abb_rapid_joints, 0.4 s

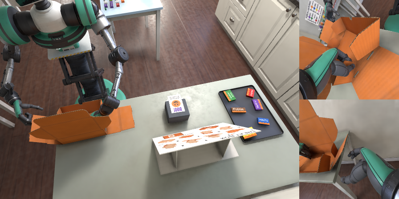R joints -20 31 13 124 64 -41 28, 435 -229 65, 26 75 -61, 96 -28 6, 75, tips 15 2 124, 24 92 125, 6 92 125, -10 40 66, -22 39 59. L joints 51 20 -33 65 74 -81 -95, 584 103 28, 29 -10 -95, 31 95 0, 0, tips 26 -44 122, 23 -55 126, 6 -44 120, -10 -43 55, -22 -42 51. Torso joints 256. Base. Camera 1029 304 927, -50 11 -86, 28 96 -4
T_ROB_R: MoveAbsJ [-20.3,31.0,13.4,123.6,64.2,-41.2,28.0], vmax, fine, tool0;
T_ROB_R: g_MoveTo 75.2;
T_ROB_R: Set_thumb [14.8,1.8,124.2];
T_ROB_R: Set_index [23.7,92.0,125.0];
T_ROB_R: Set_middle [5.9,92.1,125.2];
T_ROB_R: Set_ring [-9.9,40.3,65.8];
T_ROB_R: Set_little [-21.6,38.9,59.4];
T_ROB_L: MoveAbsJ [51.3,20.1,-33.0,65.4,73.7,-81.5,-95.1], vmax, fine, tool0;
T_ROB_L: g_MoveTo 0.0;
T_ROB_L: Set_thumb [25.7,-43.8,121.9];
T_ROB_L: Set_index [22.9,-55.2,125.5];
T_ROB_L: Set_middle [5.7,-43.6,120.2];
T_ROB_L: Set_ring [-9.8,-43.2,55.1];
T_ROB_L: Set_little [-21.8,-41.7,50.7];
Set_torso [255.8];
Set_base [0.0,0.0,0.0];

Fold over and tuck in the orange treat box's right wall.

T_ROB_R: MoveAbsJ [-18.6,28.4,8.6,123.1,58.0,-39.9,29.8], vmax, fine, tool0;
T_ROB_R: g_MoveTo 75.3;
T_ROB_R: Set_thumb [15.0,1.9,124.3];
T_ROB_R: Set_index [23.6,92.1,124.9];
T_ROB_R: Set_middle [5.8,92.2,125.2];
T_ROB_R: Set_ring [-9.9,40.4,65.6];
T_ROB_R: Set_little [-21.4,39.0,59.5];
T_ROB_L: MoveAbsJ [50.6,19.8,-33.4,63.9,73.4,-80.8,-95.8], vmax, fine, tool0;
T_ROB_L: Set_thumb [21.3,-74.8,104.1];
T_ROB_L: Set_index [19.1,-34.5,115.6];
T_ROB_L: Set_middle [4.1,-34.9,114.5];
T_ROB_L: Set_ring [-9.9,-43.1,55.3];
T_ROB_L: Set_little [-21.1,-40.8,51.6];
Set_base [0.1,0.1,0.0];
